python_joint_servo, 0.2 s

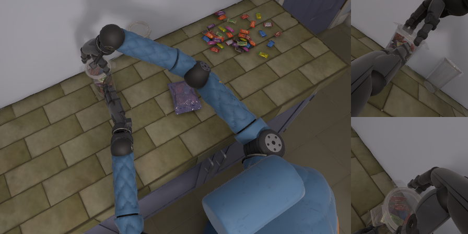R joints 136 36 -71 53 60 -91 33, 814 -398 910, 2 -1 -100, 92 -39 2, 87, tips 17 -2 124, 29 103 125, 6 101 125, -14 42 57. L joints 116 -16 -82 52 88 -17 77, 682 -345 838, -28 -93 -26, -96 29 0, 28, tips 58 -103 74, 33 -143 97, 6 -153 101, -22 -144 97. Torso joints 16. Camera 400 131 1669, 11 -46 -88, -97 -23 0
right.servo_j([2.368, 0.628, -1.235, 0.919, 1.045, -1.591, 0.580])
right.gripper.move(0.087)
right.move_thumb(0.017, -0.002, 0.124)
right.move_index(0.029, 0.103, 0.125)
right.move_middle(0.006, 0.101, 0.125)
right.move_ring(-0.014, 0.042, 0.057)
left.servo_j([2.029, -0.283, -1.433, 0.904, 1.534, -0.305, 1.339])
left.gripper.move(0.028)
left.move_thumb(0.058, -0.103, 0.074)
left.move_index(0.033, -0.143, 0.097)
left.move_middle(0.006, -0.153, 0.101)
left.move_ring(-0.022, -0.144, 0.097)
torso.move(0.016)

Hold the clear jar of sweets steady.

right.servo_j([2.365, 0.632, -1.235, 0.926, 1.046, -1.593, 0.581])
right.gripper.move(0.072)
right.move_thumb(0.019, 0.025, 0.124)
right.move_index(0.029, 0.090, 0.128)
right.move_middle(0.005, 0.090, 0.125)
right.move_ring(-0.013, 0.042, 0.058)
left.servo_j([2.053, -0.286, -1.470, 0.895, 1.589, -0.285, 1.328])
left.gripper.move(0.029)
left.move_ring(-0.022, -0.143, 0.098)
torso.move(0.014)
